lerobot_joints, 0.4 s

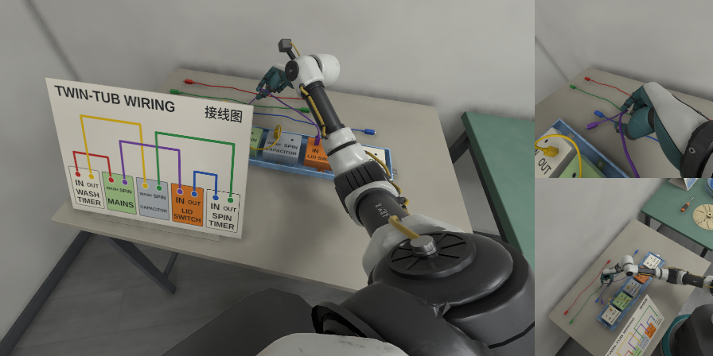R joints 38 35 77 49 -61 38, 651 -426 94, 37 59 -72, 85 -53 0, 12, tips 15 27 125, 15 66 126, 6 43 74, -10 40 66, -21 39 59. Torso joints 315. Base. Camera 83 -50 556, 48 -36 -80, -56 -83 3
{"j1.pos": 37.5, "j2.pos": 35.5, "j3.pos": 77.0, "j4.pos": 48.7, "j5.pos": -61.0, "j6.pos": 38.4, "grip.pos": 13, "thumb_x.pos": 14.5, "thumb_y.pos": 27.4, "thumb_z.pos": 124.6, "index_x.pos": 14.8, "index_y.pos": 66.4, "index_z.pos": 126.0, "middle_x.pos": 6.1, "middle_y.pos": 43.3, "middle_z.pos": 74.3, "ring_x.pos": -9.6, "ring_y.pos": 40.4, "ring_z.pos": 65.9, "little_x.pos": -21.4, "little_y.pos": 39.0, "little_z.pos": 59.2, "t1.pos": 314.8, "forward.pos": 0.0, "left.pos": 0.0, "turn_left.pos": 0.0}

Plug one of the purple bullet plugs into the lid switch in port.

{"j1.pos": 37.4, "j2.pos": 35.5, "j3.pos": 77.2, "j4.pos": 48.7, "j5.pos": -60.9, "j6.pos": 38.6, "grip.pos": 12, "thumb_x.pos": 14.6, "thumb_y.pos": 27.7, "thumb_z.pos": 124.5, "index_x.pos": 14.6, "index_y.pos": 66.1, "index_z.pos": 125.9, "middle_x.pos": 5.8, "middle_y.pos": 43.7, "middle_z.pos": 74.1, "ring_x.pos": -9.7, "ring_y.pos": 40.7, "ring_z.pos": 65.8, "little_x.pos": -21.3, "little_y.pos": 39.0, "little_z.pos": 59.3, "t1.pos": 314.8, "forward.pos": -1.9, "left.pos": -6.2, "turn_left.pos": 1.8}
